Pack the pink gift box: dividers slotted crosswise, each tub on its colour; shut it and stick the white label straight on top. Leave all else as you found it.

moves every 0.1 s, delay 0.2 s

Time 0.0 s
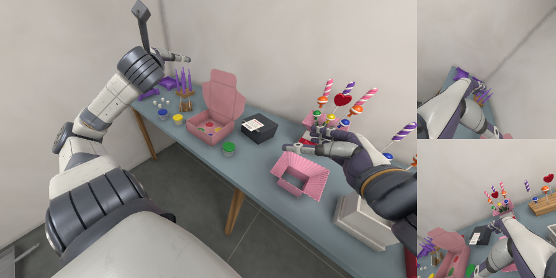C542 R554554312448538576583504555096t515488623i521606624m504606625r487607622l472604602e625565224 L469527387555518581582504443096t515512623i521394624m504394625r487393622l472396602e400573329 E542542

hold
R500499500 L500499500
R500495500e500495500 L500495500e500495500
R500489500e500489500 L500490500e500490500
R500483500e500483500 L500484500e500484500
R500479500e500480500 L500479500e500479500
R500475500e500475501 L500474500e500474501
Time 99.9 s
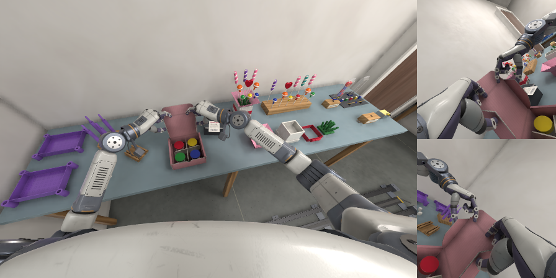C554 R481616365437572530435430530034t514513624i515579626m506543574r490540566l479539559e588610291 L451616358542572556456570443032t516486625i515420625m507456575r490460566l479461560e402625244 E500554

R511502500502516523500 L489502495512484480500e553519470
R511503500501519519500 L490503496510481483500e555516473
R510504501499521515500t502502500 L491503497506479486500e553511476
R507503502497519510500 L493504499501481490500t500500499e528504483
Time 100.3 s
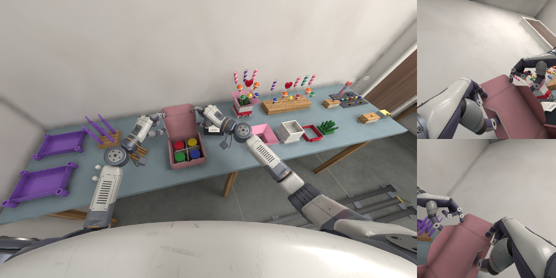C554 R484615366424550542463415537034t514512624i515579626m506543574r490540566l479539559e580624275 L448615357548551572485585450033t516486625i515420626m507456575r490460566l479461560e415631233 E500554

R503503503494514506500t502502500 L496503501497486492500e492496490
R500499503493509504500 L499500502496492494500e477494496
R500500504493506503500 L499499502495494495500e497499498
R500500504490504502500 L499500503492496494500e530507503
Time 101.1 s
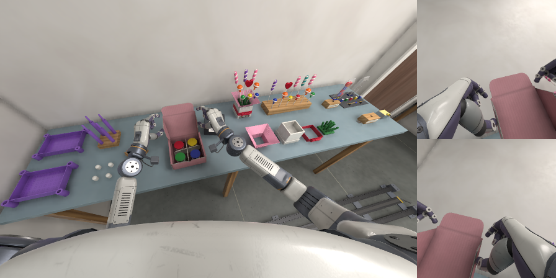C554 R488616368431547555491419558032t515514624i515579626m506543574r490540566l479539559e588620278 L444616357535547581519581444033t514487624i515420626m507456575r490460566l479461560e431634227 E500554

R492503505482480495500t502499500e517430549 L501503508482519496500e445489531
R492502504487479495500e506438542 L505502507486521499500t502499501
R493501502492479495500t501498500 L507501505490521501500
R494500501495481495500 L507500504494518502500
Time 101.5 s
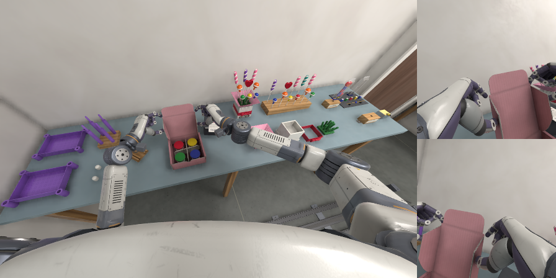C554 R486618370427562527475438575031t516515625i515579626m506543574r490540566l479539559e599595298 L444618360552563558512561422032t514486624i515420626m507456575r490460566l479461560e422633237 E500554

R495500499497486496500t501499500 L505500502497514501500
R497499499498491498500 L503499501498509500500t503498500
L502499500499504500500
L501499500
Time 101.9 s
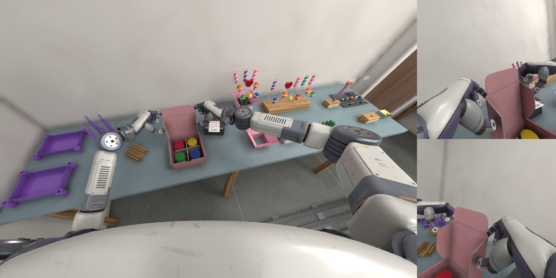C554 R484618370427568504454447571033t515513625i515579626m506543574r490540566l479539559e597582307 L447619360563568537492553416033t514487625i515420626m507456575r490460566l479461560e407628246 E500554

R499500499
hold
Rt501501500
R499500499501497500500t502502500 L501501499501503500500t503497500
R499501498502494501500 L503501497502506500500
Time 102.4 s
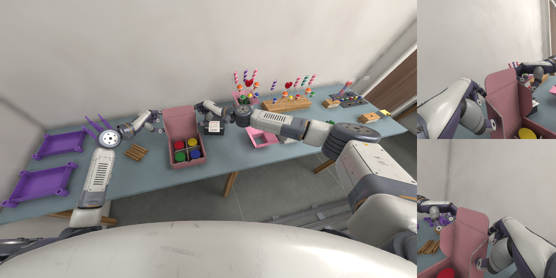C554 R484619369427569500451448570034t515513625i515579626m506543574r490540566l479539559e596581308 L447619360564569534489552416033t514487625i515420626m507456575r490460566l479461560e406627248 E500554

R498502496503489502500e493520494 L505502495503512500500
R498504493504484502500e489527492 L506504492504516500500
R499506489504479502500e484528494 L508507489504521500500
R500508486504477501500e480524497 L509509487504523501500
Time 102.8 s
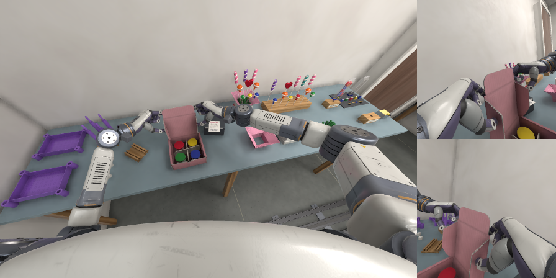C554 R483619368427568497447446565033t515513625i515579626m506543574r490540566l479539559e595584307 L448619359566568531482554418032t515486625i515420626m507456575r490460566l479461560e404626249 E500554

R499512484502477499500t501502499e480514502 L510512486502522503500
R499515483502479496500t500502499 L510515485499519505500t502500500
R498517482501483493500 L511519484497515507500
R498518483501487491500 L510519485496511508500t501501500
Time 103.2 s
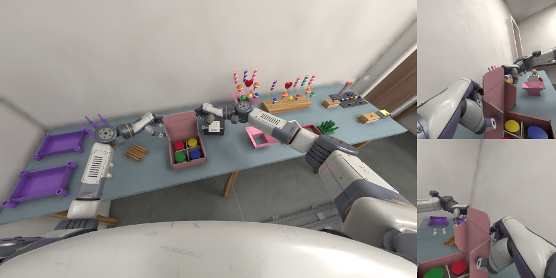C554 R483622363430568479431442544032t516514624i515579626m506543574r490540566l479539559e589593306 L451622354571568514459557429030t516484625i515420626m507456575r490460566l479461560e402624253 E500554

R498520483501492490500 L510521486496507509500
R498522484501495490500t499501501 L510523488496504509500
R497523486502499492500 L509524489498499508500t499500499
R497524488503502493500 L507525490500496508500i501501499
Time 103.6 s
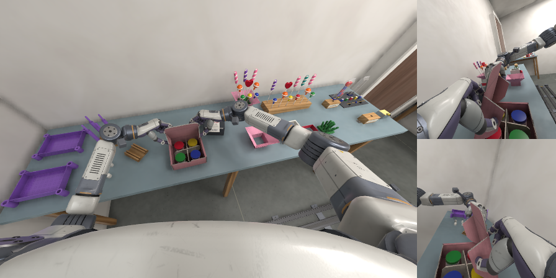C554 R483628356442575468419450529032t516514624i515579626m506543574r490540566l479539559e585591308 L455629348565576500443549435032t517486624i515420626m507456575r490460566l479461560e400622255 E500554

R499525490504506495500t498503500 L505524492502494506500
R500523492504508496500t498504500e510503493 L504522494502493505500t498498500
R500520494504507498500e509503493 L502517496502493503500t498497500i500502500
R500516497503506499500t499505500 L500511497502494502500t499495500i499503500m500500499
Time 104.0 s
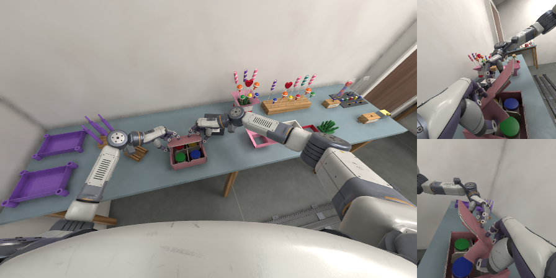C554 R483637351449581471414457529034t516512625i515579626m506543574r490540566l479539559e587592307 L457638344557582501440543432035t517488624i515420625m507456575r490460566l479461560e400623250 E500554

R500512499502504500500t500505500 L495504498t502490500i500507500m500500497r500500498l500500498
R500507500 L491498498r500500497
R499504500t501503500 L487488498501500500500t503491500i500507500m500500497l500500497
Rt501505499i500494499m500500499r500500499 L486480498502500500500t501492500i501505500m500500497r500500497
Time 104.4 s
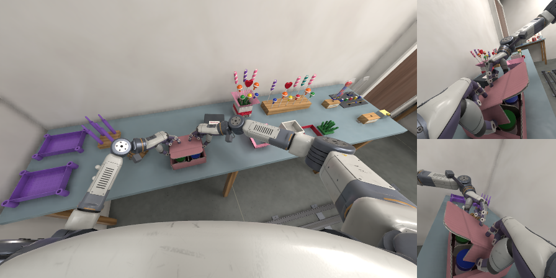C554 R483644350449583479416457534034t514513625i515581626m506543574r490540566l479539559e590593305 L457643343554584507444542429034t514488624i515421625m507456574r490460565l479461559e401624245 E500554

Rt502507499i501492499m500500497r500500497l500500498 L490469498505500500500t500503500i500494500m500500503r500500502l500500502
L498462497507500499500r500500502l500500502
Rt501507500m500500497r500500497l501500497 L510458494509499499500t499506500r500499503
Rm500500497r500500497 L520458491511499499500r500500502l500500501
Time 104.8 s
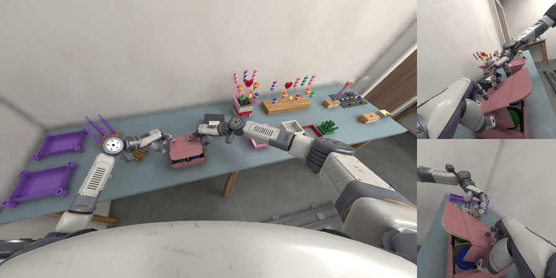C554 R483644350449583479417457534033t514514624i515580625m506544573r490540565l479539559e590594304 L452636342554583510444544430023t516480624i516427625m507457571r490460563l479461557e397622243 E500554

Rt500505500i500495500m500500497r500500497l501501498 L531462487514499499500
R500502500500500499500t500503500i500496500m500500497r500501498l500501498 L539469485515500498500
Rt500501500i500497500 L544481482515500498500e525515484
Ri500497500m500500501 L546490482516499498500
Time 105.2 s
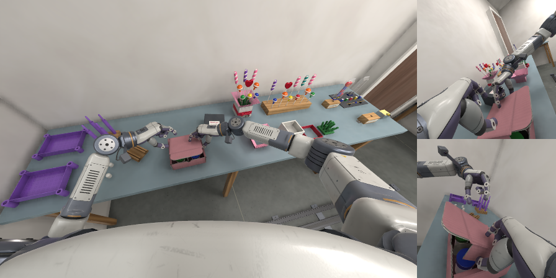C554 R483644350448583480417457534032t515515624i515580625m506544569r490540561l479539556e590594304 L459621339555581522445555437032t515486624i515420625m507456575r490460566l478461559e397622241 E500554

Rt500501500i500498500r499500501l500500501 L542500482515499499500
Rt500503500i500497500m500500502 L536507485514499499500
Rt500505500i500495500 L525511489510500499500
Rt501507499i500492499m500500499r500501499l500500499 L515511494507500499500
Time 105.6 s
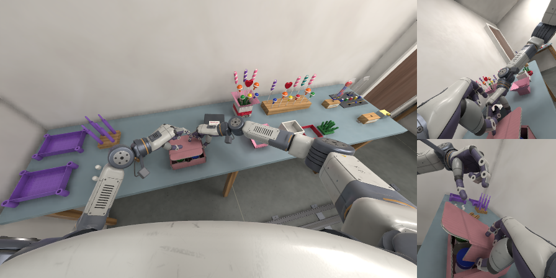C554 R483644350449584480416457534034t514513625i515581625m506544569r490541560l479540555e589594305 L476615333556573539447567449032t515486624i515420625m507456575r490460566l478461559e407628234 E500554

Rt501508499m500500497r500501498 L507507498
Rl500501498
Rt500505500i500494500m500500497r500501498 L500501500500500500500
Rt500503500i500496500m500501499
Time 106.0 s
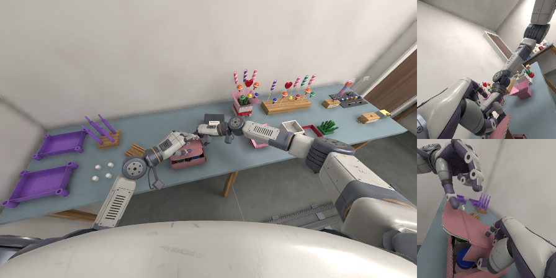C554 R483644350449584480416457534032t514515624i515580625m506544568r490541560l478540555e590594305 L483619330556568546447573456032t515486624i515420625m507456575r490460566l478461559e412629228 E500554

R501501500t500502500i500497500m500500501r500500501l501500501
Rt501501500i500498500m500500503r500499502l501499502 L500501500
Rt501500500m500500504r500499503 L500503499
R500502500i500498500m500500503r500499503l500499502 L500506497
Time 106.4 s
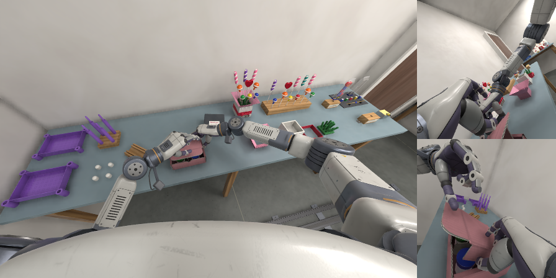C554 R483644350449584480416457534032t514515624i515580625m506544566r490542559l478541554e590594305 L483619330556568547447573456032t515486624i515420625m507456575r490460566l478461559e412629228 E500554

Rt501503500i500495500 L500510495
Rt501506500i500493500r500501500 L500514494
Rt501508499i500491499m500500498r500501498l501501498 L501518494e501498487
Ri500492499m500500497r500500497 L501520495e502499488
